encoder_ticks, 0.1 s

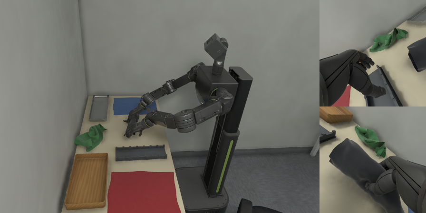R joints 39 32 -55 103 22 -71 58, 547 -95 70, 2 13 -99, 100 0 2, 10, tips 14 30 103, 18 53 105, 3 52 105, -11 50 102, -24 49 92. L joints 92 38 -119 109 29 -53 104, 557 104 119, 13 -15 -98, -99 0 -14, 60, tips 13 -3 104, 18 -76 106, 3 -76 105, -10 -76 102, -24 -77 91. Torso joints 737. Base. Camera 636 1297 1069, -16 -84 -52, -99 14 7
2488,2412,1419,3215,2296,1242,2713,10,14,30,103,18,53,105,3,52,105,-11,50,102,-24,49,92,3094,2483,698,3286,2379,1448,3230,60,13,-3,104,18,-76,106,3,-76,105,-10,-76,102,-24,-77,91,737,0,0,2048

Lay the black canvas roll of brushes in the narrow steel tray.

2509,2413,1429,3226,2315,1214,2702,0,14,40,100,18,45,103,4,50,104,-10,49,102,-24,49,92,3094,2483,698,3286,2379,1448,3230,60,13,-3,104,18,-76,106,3,-76,105,-10,-76,102,-24,-77,91,737,0,0,2048
